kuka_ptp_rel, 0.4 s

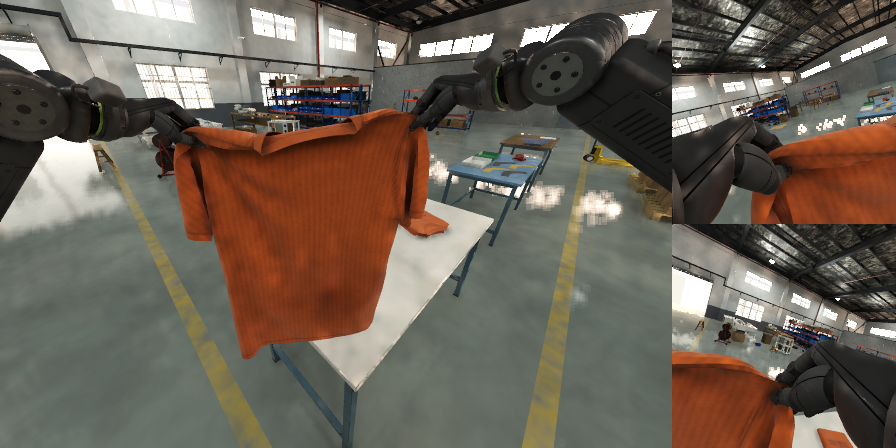R joints 122 56 -83 95 87 -53 51, 579 -188 1588, 43 50 -75, 87 0 50, 0, tips 13 37 105, 19 46 107, 4 45 106, -10 38 102, -23 40 92. L joints 89 50 -40 100 70 -70 47, 580 197 1557, 44 -50 -75, -86 0 -50, 0, tips 11 -42 101, 18 -48 105, 2 -49 106, -10 -41 103, -23 -43 92. Torso joints 940. Base. Head -5 30. Camera 144 -6 1635, 86 -8 -50, -9 -100 0

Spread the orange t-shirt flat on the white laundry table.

R: PTP_REL {A1 -0.02, A2 0.12, A3 0.02, A4 0.01, A5 0.09, A6 0.02, A7 -0.11}
L: PTP_REL {A1 0.07, A2 -0.09, A3 -0.05, A4 0.05, A5 -0.09, A6 -0.06, A7 0.11}
SET_base({forward -8.3, left 25.8, turn_left -1.24})
